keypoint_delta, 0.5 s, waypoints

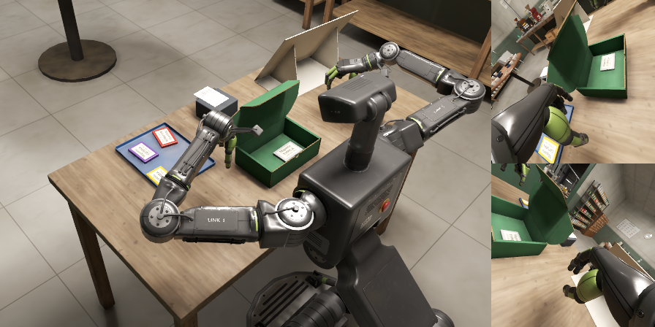R 372 962 1431, -33 94 4, -94 -33 8, 30, tips 15 24 125, 24 69 125, 6 70 125, -10 40 67, -21 39 60. L -1 962 1054, 3 100 0, -12 0 -99, 52, tips 15 -1 125, 15 -92 125, 6 -43 74, -10 -40 66, -21 -39 60. Base. Camera 1921, 3 69 72, 100 -5 0

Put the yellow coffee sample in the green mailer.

R499500500505502500497499501t500500500i500500500m500500500r500500500l501500500 L313530526459500510539499486t500500500i501500500m500500500r500500500l500500500 B500500500
